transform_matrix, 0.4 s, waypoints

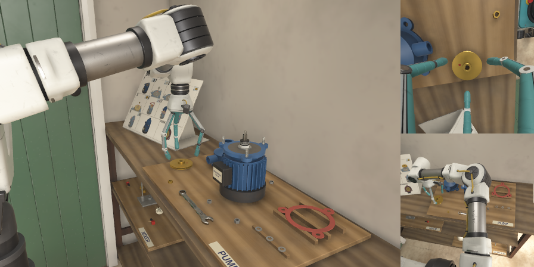R 538 200 61, 0 0 -100, -79 61 0, 95, tips 0 -54 200, 47 27 200, -47 27 200. Camera 176 -742 460, 40 86 -31, 91 -42 1
matrix: -0.608 -0.794 -0.001 0.538 -0.794 0.608 0.001 0.200 0.000 0.001 -1.000 0.061; gripper: 0.095; thumb: 0.000 -0.054 0.200; index: 0.047 0.027 0.200; middle: -0.047 0.027 0.200

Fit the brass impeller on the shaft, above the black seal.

matrix: -0.608 -0.794 -0.001 0.537 -0.794 0.608 0.000 0.198 0.001 0.001 -1.000 0.022; gripper: 0.096; thumb: 0.000 -0.054 0.199; index: 0.047 0.028 0.200; middle: -0.047 0.028 0.200
